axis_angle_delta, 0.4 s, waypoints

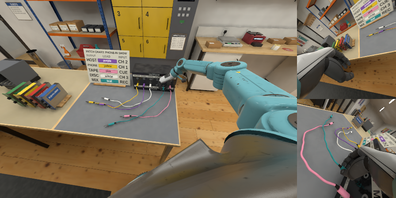R 554 -402 933, 3 -2 -100, 51 86 0, 7, tips 15 36 124, 23 58 125, 6 57 125. L 428 398 1123, 0 0 -100, -100 0 0, 24, tips 15 -28 124, 24 -67 126, 7 -66 125. Base. Head -28 48. Camera 110 -37 1450, 59 -31 -75, -47 -88 0

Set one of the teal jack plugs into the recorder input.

right position: 0.5 -0.3 0.2; rotation: -0.24 -0.30 -0.92 0.1; gripper: 0.0; thumb: 0.1 2.2 -0.9; index: -0.2 -1.1 -0.4; middle: -0.1 -1.2 -0.6
left gripper: 2.4; thumb: 0.0 0.0 0.0; index: 0.0 0.0 0.0; middle: 0.0 0.0 0.0
base: 0.0 0.0 0.0
